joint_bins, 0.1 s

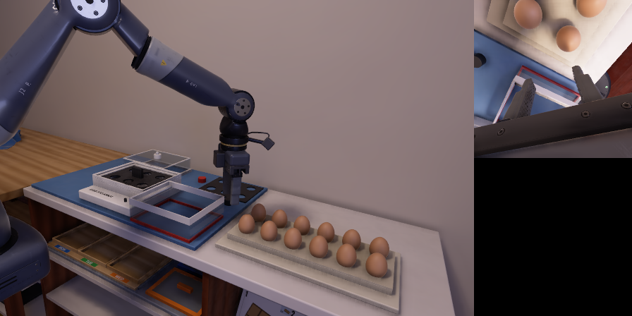R joints 39 47 69 0 64 5, 477 -334 113, -1 0 -100, -69 -73 0, 56. Torso joints 547. Base. Camera -143 -667 426, 85 44 -29, 47 -88 6

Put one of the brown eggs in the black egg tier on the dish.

132 133 122 129 129 121 131 128 128 128 128
